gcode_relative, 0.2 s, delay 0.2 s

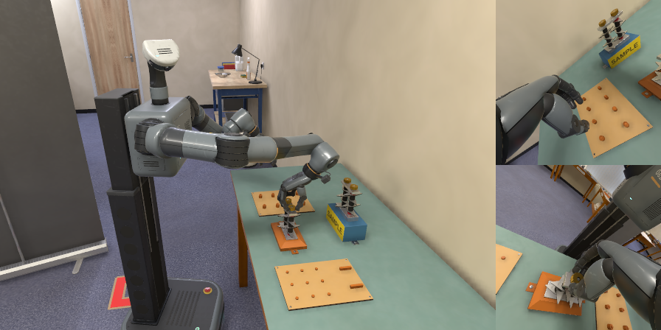R 545 -150 156, 0 0 -100, -100 4 0, 20, tips 17 25 123, 25 61 124, 6 63 125, -13 40 64. L 446 136 204, 0 -1 -100, -97 -25 0, 35, tips 17 -21 124, 26 -72 124, 6 -73 124, -13 -40 67. Base. Camera 478 -1142 754, -8 91 -40, 100 9 0

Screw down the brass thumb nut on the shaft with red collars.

T1 G91 G1 X0.1 Y0.5 Z0.6 A-0.2 B0.0 C-23.5 S5.2
T1 M100 (thumb) -0.5 2.2 0.6
T1 M100 (ring) 0.0 0.0 -1.4
T2 G91 G1 X0.0 Y0.0 Z0.0 A0.0 B0.0 C0.0 S35.3
